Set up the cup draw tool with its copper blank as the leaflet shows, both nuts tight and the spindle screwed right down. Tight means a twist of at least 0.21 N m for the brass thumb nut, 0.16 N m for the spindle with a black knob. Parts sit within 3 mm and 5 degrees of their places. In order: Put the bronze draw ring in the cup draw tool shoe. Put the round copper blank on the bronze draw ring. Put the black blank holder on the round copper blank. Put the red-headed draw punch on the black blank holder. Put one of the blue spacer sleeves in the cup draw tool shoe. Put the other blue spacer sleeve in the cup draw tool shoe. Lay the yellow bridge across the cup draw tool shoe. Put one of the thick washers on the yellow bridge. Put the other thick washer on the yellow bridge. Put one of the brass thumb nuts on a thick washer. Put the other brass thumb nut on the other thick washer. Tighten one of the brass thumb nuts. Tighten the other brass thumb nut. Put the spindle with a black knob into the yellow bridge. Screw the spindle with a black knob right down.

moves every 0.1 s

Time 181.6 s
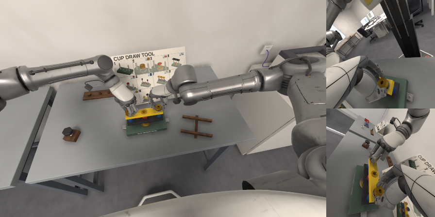C554 R496643354500600499410501543023t515531634i526571636m507571636r489546560e604574329 L459642347501600501424500565024t515470633i526429635m507431635r489453560e385565302

R501500499502556500500t499514496 L498500497499556502500t500488497e548502530
R500500499502558500500t499514496 L497500497499557502500t500488497i498511497e549495528
R500500500501558500500t499514496 L496499498500557502500t500487497e545491524
R500500500501557499500t499514496 L496499499500557502500t500486496m500506498e539494518
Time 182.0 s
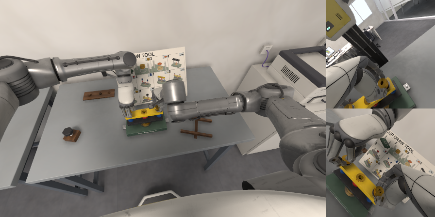C554 R496643354498600499470501595023t515530634i526570635m507570635r489546560e596596324 L459643347502600501495499600024t515471634i526430635m507432634r489453560e403564313

R501499499501541498500t499515496 L496499499499541502500t500486496e528497512
R501499499501519498500t499515496m500491497 L496499500499519502500t500486496
Rt499515496 L497499500t500486496
Rt499515496i498491497 Lt500486496
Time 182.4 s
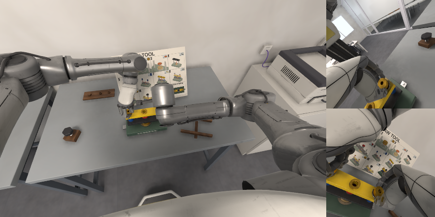C554 R496643354499600500497500600024t515530634i526570635m507570635r489546560e586603324 L460643347501600500522500598024t515471633i526431635m507432635r489453560e410563315

R500499499500500500500t499515496 L500499499500500500500t500486496
Rt499515496 Lt500486496m500505498
Rt499515496 Lt500486496
Rt499516496i499492498 L499499499t500486496
Rt499516496 Lt500486496
R500499499500500500500t499516496 L500499499t500486496
Rt499516496 Lt500486496
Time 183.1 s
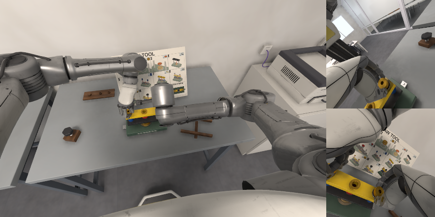C554 R496643354499600500498500600024t515530634i526569635m507570635r489546560e586603324 L460643347501600500522500598024t515471633i526430635m507432635r489453560e410563315

Rt499516496 Lt500486496
Rt499516496 Lt500486496
R500499499500498500500t499510497i499495498m499495498 L499499499500499500500t500492498i499506498m500503499
R501499499500495499500t500502500i500499500m500499500 L497499499500496501500t500499500i500501500m500501500
R501500499501485499500t500499500i500501500m500501500 L496499500501486501500t500501500i500499500m500499500
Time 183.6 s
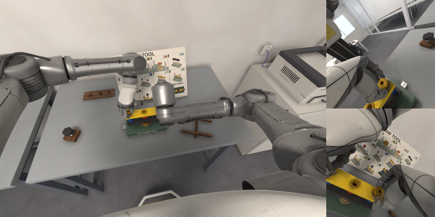C554 R496643354499600500492500600025t515529634i527570635m507570636r489546560e586603324 L460643347501600500517500598026t515473633i526430635m507431635r489453560e410563315

R501500499501466499500 L497499500501467501500
R501500499500451500500t500499500i500501500m500501500e542464502 L497499500500451500500i500499500m500499500e472503488
R500499499500444500500m500502500 L498500499500444500500t500501500i500499500
R500498498499443501500t499496500i500503500m500504500 L499499499500443499500t500503500i500497500m500498499e459500478
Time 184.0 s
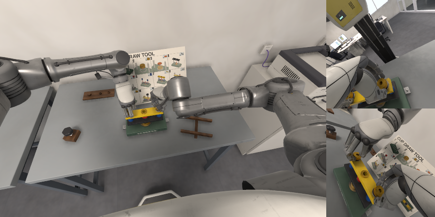C554 R496643354502600500438501579028t515528634i527572636m507572636r489546560e600590325 L459642347499600500460499592029t515473633i526428636m507428636r489453560e399564310

R500498497499443501500i499505500m500505500r500498504 L499499499500444499500i500497500
R500497498499446502500t500498500i499505500r500499506 L498498499501446499500t500501500i500498500
R500497500499453502500i499502500r500499506 L498499498501453499500t500498500e465495475
R500496501499459502500r500499506 L499499498501458498500
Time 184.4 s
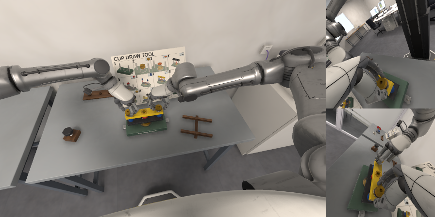C554 R497644354501600501400501507036t514525634i526578636m507577636r489545567e603567331 L459643347498600500406498533032t515474633i526426636m507426635r489453560e382562300

R500497501499462501500i500499500r500499505 L500499499501461498500m500502500e477487482
R499497500499464500500e476492512 L500499498501462499500e483480487
R498497499499464500500 L499499499501463499500
R499498497498463500500r500500501 L500499498501464499500m500502499
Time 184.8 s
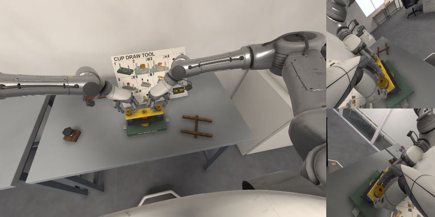C554 R497643354500600501410501457036t514525634i526577636m507577636r489544571e595560336 L458643348498600500402498479032t515473633i526425636m507427635r489453560e375555294

R499498497499462501500 L501500497500464499500e483524479
R498498498499462500500 L501500495500463499500i500502499
R498498498500459499500 L500500497501460499500i500501500
R498498498500453499500 L500500498502453500500
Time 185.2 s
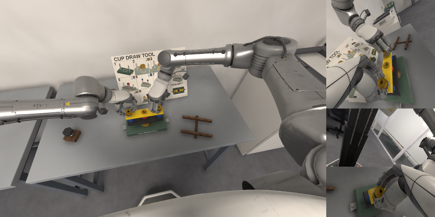C554 R497643354500600501448500415036t514525634i526577636m507577636r489544571e583565340 L459643347499600498428498431031t515473633i526426635m507427634r489453560e369568285

R499499499500447499500e447504510 L500500499502446500500
R500499499499444499500e443497509 L501499499502443500500
R500499499500443499500e446494506 L501499499502443500500m500501500
R500498499500443499500e452492503 L502499499501444501500m500500501
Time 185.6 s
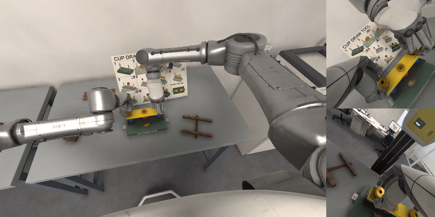C554 R497643354499600500515500401036t514525634i526577636m507577636r489544571e564564343 L459643347501600499490499401030t515473633i526426636m507428634r489453560e376590282

R500499498500452499500 L502499499501452501500t500501500i500498500m500496501r500502503
R500499499500473498500 L502499498501473502500r500502505
R500499499 Lt500501501r500501506
L501499499500498502500t500501501i499499500m500498500r500501506
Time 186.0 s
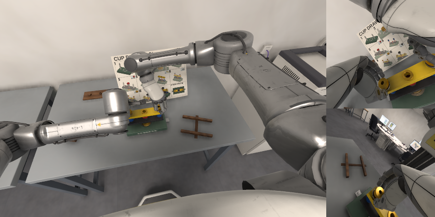C554 R497643354500600499556499417036t514525634i526577636m507577636r489544571e554563344 L459642347500600500533500406034t515474634i526424636m507424635r489455566e386599286

R500499498501500500500 L501500499r500501505
Lt500501500
R501499499 Lr500501502
hold
Rt500502500i500498500m500498500 Lt500499500i500502500r500500501
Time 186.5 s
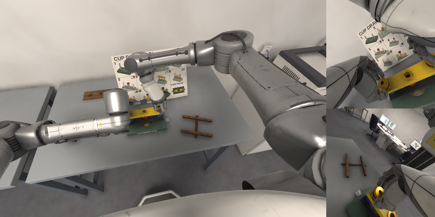C554 R497643354500600500556500417036t514525634i526577636m507577636r489544571e554563344 L459643347500600500534500406036t514475634i525424636m507423635r489457571e386599287

Rt501505500i500494500m500495500 Lt501495500i500505500m500504500
Rt501505500i500494500m500494500 Li500506500
Rt501505500i500494500m500494500 Lt501496500i500506500m500504500
Rt500500499i500494500m500494500 Lt500501500i500506500m500504500
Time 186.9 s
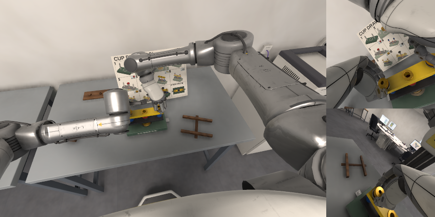C554 R497643354500600500556500417026t515528635i526570636m507571636r489544571e554563344 L459643347500600500534500406028t515472634i526429636m507428635r489456571e386599287

Ri500496500m500499500 Li500501500m500504501
Rt501508498i499497499m500497498r500500499 Li500500499m500504500
Rt502516497i499495498m500494497r500500497 Lm500505500
Rt502520495i498492497m499491496 Lt500499500i500503500m500501500
